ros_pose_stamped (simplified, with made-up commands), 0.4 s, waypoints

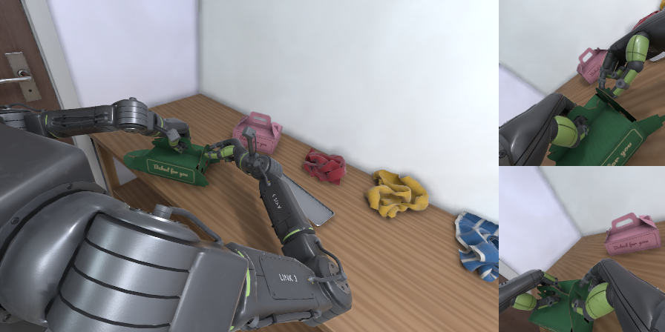R 537 -77 104, -6 93 -37, 100 7 0, 12, tips 15 27 125, 15 66 125, 6 43 75, -10 40 66, -21 39 60. L 529 16 85, 23 -2 -97, -95 21 -23, 0, tips 16 -43 123, 19 -55 124, 5 -51 125, -12 -49 121, -28 -52 109. Base. Camera -42 -320 540, 78 15 -61, 28 -95 12
right_pose: {position: {x: 0.5369, y: -0.0772, z: 0.1045}, orientation: {x: -0.566, y: -0.602, z: -0.383, w: 0.412}}
right_gripper: {position: 0.0125}
right_thumb: {thumb_x: 0.0149, thumb_y: 0.0271, thumb_z: 0.1246}
right_index: {index_x: 0.0150, index_y: 0.0658, index_z: 0.1254}
right_middle: {middle_x: 0.0063, middle_y: 0.0434, middle_z: 0.0746}
right_ring: {ring_x: -0.0098, ring_y: 0.0401, ring_z: 0.0662}
right_little: {little_x: -0.0215, little_y: 0.0392, little_z: 0.0596}
left_pose: {position: {x: 0.5295, y: 0.0160, z: 0.0853}, orientation: {x: -0.623, y: 0.774, z: -0.082, w: 0.082}}
left_gripper: {position: 0.0000}
left_thumb: {thumb_x: 0.0164, thumb_y: -0.0430, thumb_z: 0.1225}
left_index: {index_x: 0.0195, index_y: -0.0553, index_z: 0.1240}
left_middle: {middle_x: 0.0050, middle_y: -0.0511, middle_z: 0.1249}
left_ring: {ring_x: -0.0118, ring_y: -0.0491, ring_z: 0.1207}
left_little: {little_x: -0.0280, little_y: -0.0520, little_z: 0.1092}
base: {forward: 0.0000, left: 0.0000, turn_left: 0.000}

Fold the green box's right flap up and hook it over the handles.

right_pose: {position: {x: 0.5365, y: -0.0661, z: 0.1051}, orientation: {x: -0.555, y: -0.592, z: -0.400, w: 0.427}}
right_gripper: {position: 0.0126}
right_thumb: {thumb_x: 0.0145, thumb_y: 0.0269, thumb_z: 0.1249}
right_index: {index_x: 0.0149, index_y: 0.0661, index_z: 0.1250}
right_middle: {middle_x: 0.0062, middle_y: 0.0433, middle_z: 0.0746}
right_ring: {ring_x: -0.0106, ring_y: 0.0401, ring_z: 0.0654}
right_little: {little_x: -0.0213, little_y: 0.0392, little_z: 0.0603}
left_pose: {position: {x: 0.5295, y: 0.0156, z: 0.0846}, orientation: {x: -0.622, y: 0.774, z: -0.082, w: 0.083}}
left_thumb: {thumb_x: 0.0103, thumb_y: -0.0666, thumb_z: 0.1105}
left_index: {index_x: 0.0196, index_y: -0.0386, index_z: 0.1161}
left_middle: {middle_x: 0.0049, middle_y: -0.0370, middle_z: 0.1160}
left_ring: {ring_x: -0.0118, ring_y: -0.0471, ring_z: 0.1197}
left_little: {little_x: -0.0279, little_y: -0.0519, little_z: 0.1093}
